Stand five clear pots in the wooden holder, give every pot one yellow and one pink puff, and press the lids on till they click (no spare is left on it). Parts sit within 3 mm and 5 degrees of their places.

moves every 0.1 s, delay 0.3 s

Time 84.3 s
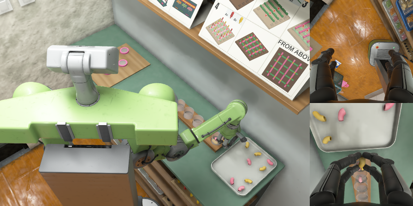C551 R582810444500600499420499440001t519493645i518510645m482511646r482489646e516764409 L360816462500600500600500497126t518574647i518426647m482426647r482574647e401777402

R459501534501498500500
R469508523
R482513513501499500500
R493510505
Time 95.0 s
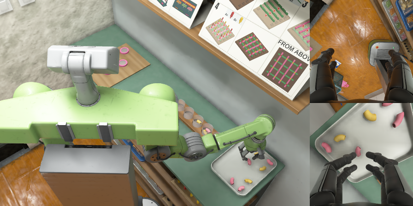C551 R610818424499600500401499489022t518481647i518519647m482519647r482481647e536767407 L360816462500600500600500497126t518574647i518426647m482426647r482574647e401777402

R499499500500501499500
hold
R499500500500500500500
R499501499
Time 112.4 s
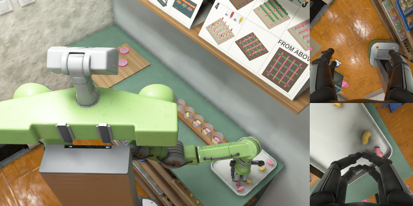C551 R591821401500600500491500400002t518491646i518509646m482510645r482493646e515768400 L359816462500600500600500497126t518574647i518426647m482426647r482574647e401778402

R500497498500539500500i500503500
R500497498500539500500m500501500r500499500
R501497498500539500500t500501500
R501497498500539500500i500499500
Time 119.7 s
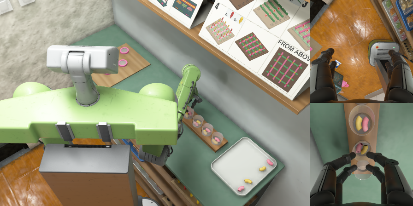C551 R540812497500600500422500438025t518479647i518520647m482520646r482480647e511770428 L359816462500600500600500497126t518574647i518426647m482426647r482574647e401778402

R539496452500499500500
R542500448499498500500
R542502447
R541503446499499500500
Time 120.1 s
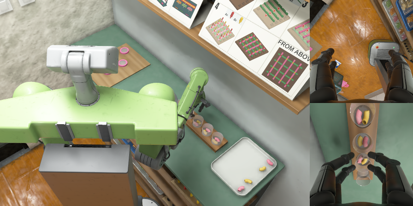C551 R552809482500600501423501437031t518476647i518523647m482524647r482476647e512769420 L359816462500600500600500497126t518574647i518426647m482426647r482574647e401778402

R540503445499499500500
R539503444499498499500
R538502443
R537502442499499499500
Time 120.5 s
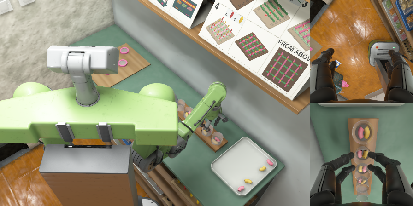C551 R569810460499600501424500435031t518476647i518524647m482524647r482476647e513768411 L359816462500600500600500497126t518574647i518426647m482426647r482574647e401778402

R535503441499499500500
R533503440499498500500
R532503440
R531504439499499499500
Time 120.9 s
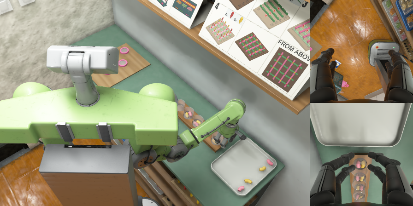C551 R585812436499600501425500434031t518476647i518524647m482524647r482476647e516767407 L359816462500600500600500497126t518574647i518426647m482426647r482574647e401778402

R529506441499499499500
R526508447499498499500
R521510458
R514512471
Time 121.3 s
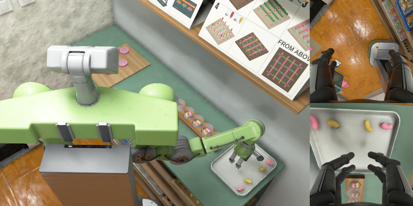C551 R598814411499600501426500432031t518476647i518524647m482524647r482476647e523766402 L360816462500600500600500497126t518574647i518426647m482426647r482574647e401778402

R507510484
R503505494
hold
hold
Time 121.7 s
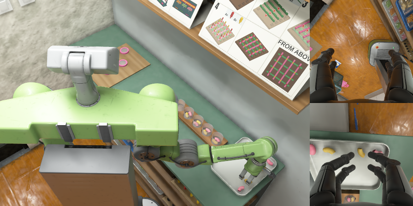C551 R604818398499600500427500431031t518476647i518524647m482524647r482476647e528766399 L360816462500600500600500497126t518574647i518426647m482426647r482574647e401778402

hold
hold
R499508500
R499517500e498504500 Le500501500
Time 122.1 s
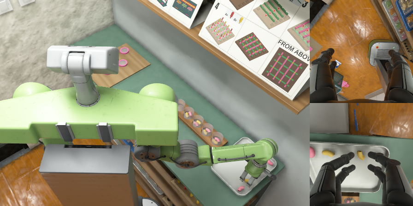C551 R604819398500600500427500431031t518476647i518524647m482524647r482476647e528767399 L360816462500600500600500497126t518574647i518426647m482426647r482574647e401778402

R499520500500501500500
R499516500t500503500i500497500m500497500r500503500
R499510500t500505500i500495500m500495500r500505500
R499504499t500505500i500495500m500495500r500505500
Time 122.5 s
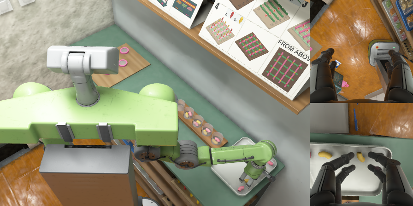C551 R604824398499600500427499432031t518476647i518524647m482524647r482476647e528768399 L360816462500600500600500497126t518574647i518426647m482426647r482574647e401778402

R499501499t500505500i500495500m500495500r500505500
Rt500505500i500495500m500495500r500505500
Rt500505500i500495500m500495500r500505500
Rt500505500i500495500m500494500r500505500
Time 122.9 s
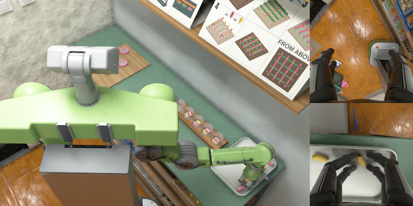C551 R604827398500600500427499432021t518482647i518519647m482519647r482481647e528769399 L360816462500600500600500497126t518574647i518426647m482426647r482574647e401778402

R500500500t500505500i500494500m500494500r500505500
Rt500499500i500494500m500500499r500505500
Ri500494500m500501499r500505500
Ri500500499r500505500
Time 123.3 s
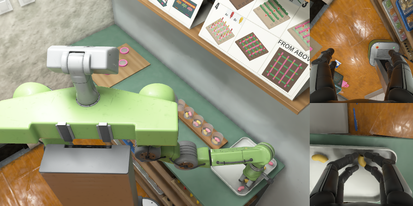C551 R604827398500600500427500432010t518487647i518513647m482514647r482487647e528769399 L360816462500600500600500497126t518574647i518426647m482426647r482574647e401778402

Rr500505500
Rt500503499i500496499m500498500r500502499
R499500499t500506498i500490497m500493498r500506497
Rt500507497i500488496m500490496r500508495
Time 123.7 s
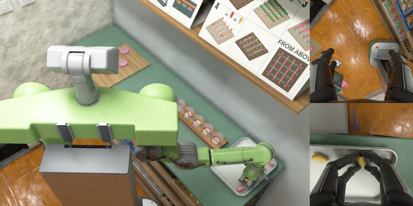C551 R604827398500600500427500432010t518485647i518511647m482515646r482492647e528769399 L360816462500600500600500497126t518574647i518426647m482426647r482574647e401778402

Rr500508496
Rm500492497
R499497500t500507498
R498485503
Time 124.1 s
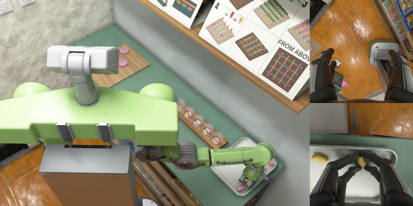C551 R604827398500600500427500432006t519486646i518508646m482513646r482494645e528769399 L360816462500600500600500497126t518574647i518426647m482426647r482574647e401778402

R495472509i500490496
R488465524t500508497i500489495m500492497
R480467539501501500500t500509496i500488494m500490496r500508496
R474475552i500487494m500489496r500509496
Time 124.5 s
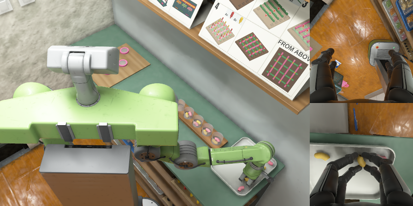C551 R604822399500600499427500432006t519486647i518508646m482513646r482494645e527768399 L360816462500600500600500497126t518574647i518426647m482426647r482574647e401778402

R471484559500501501500
R468492562500501501500i500487494
R467496563m500490496
R465498562501501501500
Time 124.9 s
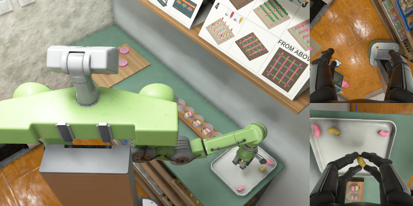C551 R594811419501600499426500433005t519487646i518508646m482512645r482494645e520765404 L359816462500600500600500497126t518574647i518426647m482426647r482574647e401778402

R464498560
R461499559501501501500
R460499558501502501500
R458498558
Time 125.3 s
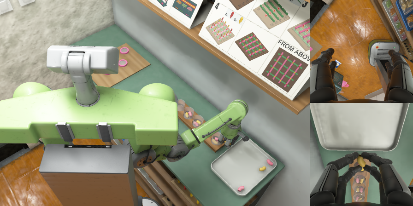C551 R580810445501600499425500434005t519487646i518508646m482512645r482494645e515766408 L360816462500600500600500497126t518574647i518426647m482426647r482574647e401778402

R457498556
R455498555501501501500
R454498554
R453498554501501501500
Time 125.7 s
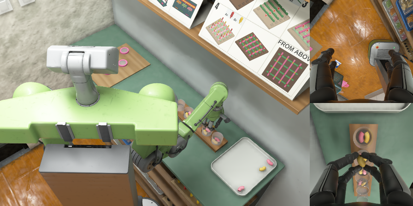C551 R563809470501600499424500435005t519487646i518508646m482512645r482494645e513768415 L359816462500600500600500497126t518574647i518426647m482426647r482574647e401778402

R454499553501501500500
R457502549t499509496i500486493r500508497
R461505543502501501500
R471508532502501501500
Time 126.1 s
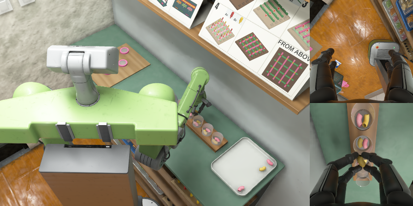C551 R544809492501600499423500436005t519487646i518508646m482512645r482494645e512768426 L359816462500600500600500497126t518574647i518426647m482426647r482574647e401778402

R482510520
R491507509
hold
hold
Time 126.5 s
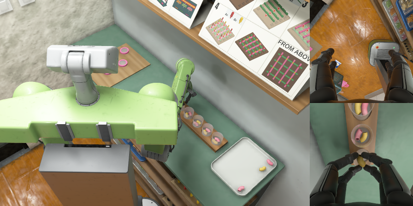C551 R532812507500600499422500437005t518486646i518507646m482512645r482494646e510769435 L359816462500600500600500497126t518574647i518426647m482426647r482574647e401778402

hold
R500500499
hold
R501500499
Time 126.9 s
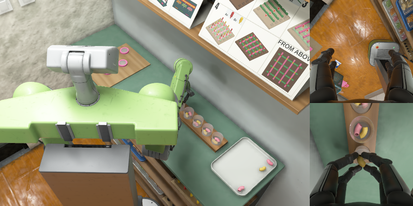C551 R531813507500600500422500437005t518486646i518507646m482512645r482494646e510769436 L359816462500600500600500497126t518574647i518426647m482426647r482574647e401778402

R501500499
hold
hold
Rt500507497i500490495m500493497r500506498
Rt500503499i500496498m500498499r500502499
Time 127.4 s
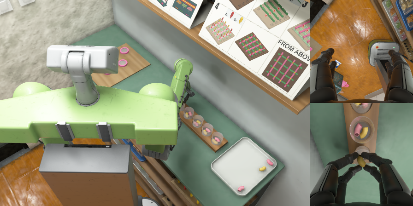C551 R531813507500600500422500437005t518486646i518507646m482512645r482494646e510769436 L359816462500600500600500497126t518574647i518426647m482426647r482574647e401778402

Rt500499500i500501500m500501500r500499500
Rt500499500i500501500m500501500r500499500
Rt500498500i500502500m500501500r500498500
Rt500498500i500502500m500502500r500497500
Rt500495500i500508500m500506500r500492500
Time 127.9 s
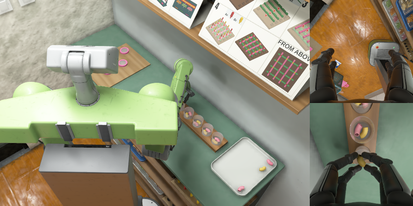C551 R531813507500600500422500437008t519485647i518509646m482514646r482493646e510769436 L359816462500600500600500497126t518574647i518426647m482426647r482574647e401778402

Rt500494499i500510500m500508500r500489500
Rt500496500m500505501
Rt499500500m500501501r500494501
R501498498t500502501r500497501
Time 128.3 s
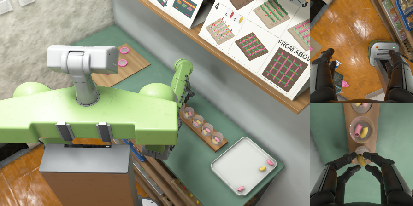C551 R531813507500600500422500437019t519480646i518515646m482519646r482487646e510769436 L359816462500600500600500497126t518574647i518426647m482426647r482574647e401778402

R506492493500501500500t500502500
R513485485r500499500
R526485471500501500500
R537490458500502500500t500503500i500498501m500497500r500503500
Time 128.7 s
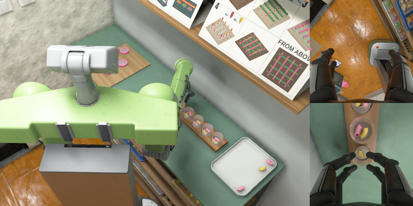C551 R532812506500600500422500437024t518480647i518520646m482520647r482481647e510769435 L359816462500600500600500497126t518574647i518426647m482426647r482574647e401778402

R544496451t500505500i500496501m500494500r500505500
R546501449499502500500i500496500r500505500
R546503449499502500500t500505500i500494500m500494500r500505500
R546504449499503500500t500505500i500494500m500494500r500505500
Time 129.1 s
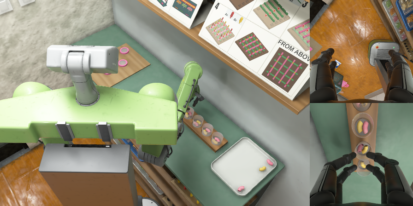C551 R546808491500600501421501439020t518483647i518518647m482518647r482482647e513768425 L359816462500600500600500497126t518574647i518426647m482426647r482574647e401778402

R544504448t500505500i500495500m500494500r500505500
R543504446499502499500t500505500i500494500m500494500r500505500
R540504443499502499500t500505500i500494500m500494500r500505500
R538504442499502499500t500505500i500494500m500495500r500505500
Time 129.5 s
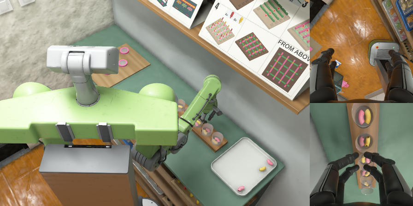C551 R565809470499600501419500442007t518489647i518512647m482511647r482488647e515768416 L359816462500600500600500497126t518574647i518426647m482426647r482574647e401778402

R535504440499502499500t500501500i500498499m500497499r500502499
R531504438499503500500t500505498i500492497m500492497r500508497
R525504436t500508496i500487494m500486494r500513494
R520504434499502499500t500510495i500485493m500485492r500515493
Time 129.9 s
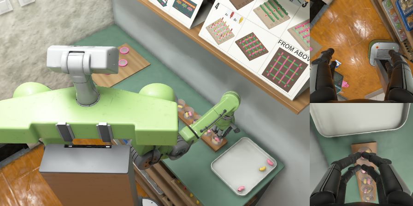C551 R581811446500600501417500444000t518493647i518507647m482506647r482492647e517768409 L359816462500600500600500497126t518574647i518426647m482426647r482574647e401778402

R513505432499502499500t500504499i500495498m500494498r500506498
R508505432499502500500t500503499
R505507437499502500500m500495498r500505498
R504510445t500503498
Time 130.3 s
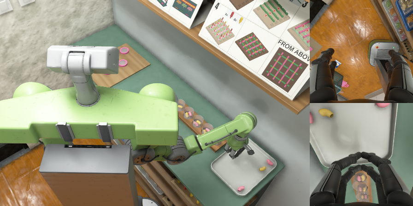C551 R590813419500600501415500447000t518494646i518506646m482504647r482493646e517768403 L360816462500600500600500497126t518574647i518426647m482426647r482574647e401778402

R502513460499501500500i500495498
R502513475m500495497
R501509489499501499500i500496498
R500503497t500503499
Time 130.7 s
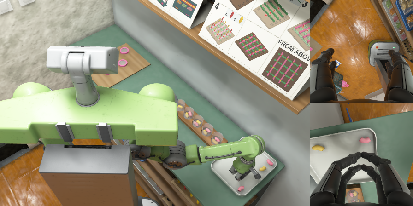C551 R592816396499600501414500449000t518494646i518506647m482505647r482493647e517769399 L359816462500600500600500497126t518574647i518426647m482426647r482574647e401778402

R499500499499500500500r500505498
hold
Rm500495498r500504498
R500500500500502500500t500502499i500496498m500496498
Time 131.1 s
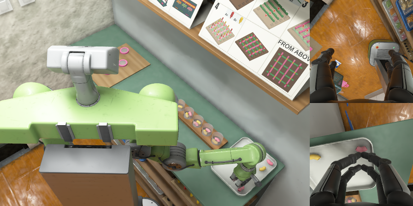C551 R592819394500600500414500450000t518494646i518506646m482505647r482493647e516770398 L360816462500600500600500497126t518574647i518426647m482426647r482574647e401778402

R501500499500510500500t500498499i500501499m500501499r500499499
R502500498500520500500t500490500i500510500m500510500r500491500
R502500496500528500500t500486500i500515500m500516500r500485500
R501500496500532500500t500487501i500514501
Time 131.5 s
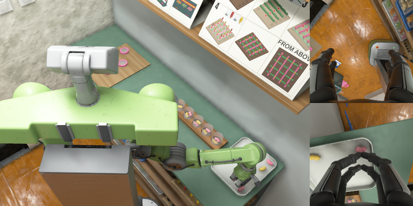C551 R592819393500600500411500455000t518493646i518506646m482506647r482493646e517770398 L360816462500600500600500497126t518574647i518426647m482426647r482574647e401778402

R501499496500537500500t500493500
R502499495500540500500t500498500i500503500r500497500
R503499495500541500500i500501500m500501500
R502500496500540500500
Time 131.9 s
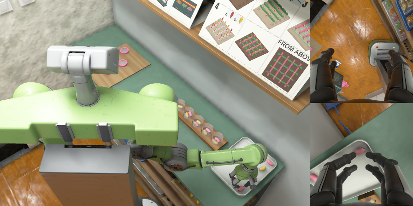C551 R593819392500600500400500499026t518479647i518521647m482520647r482479646e518772398 L360816462500600500600500497126t518574647i518426647m482426647r482574647e401778402

R502500496500534500500
R501500497500528500500t500501500i500499500m500499500r500501500
R501499497500525500500
R500499497500521500500
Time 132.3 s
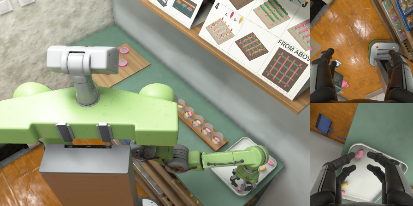C551 R594819390500600500415500553027t518478647i518521647m482522647r482478646e520774397 L360816462500600500600500497126t518574647i518426647m482426647r482574647e401778402

R500499498500513500500
hold
hold
hold
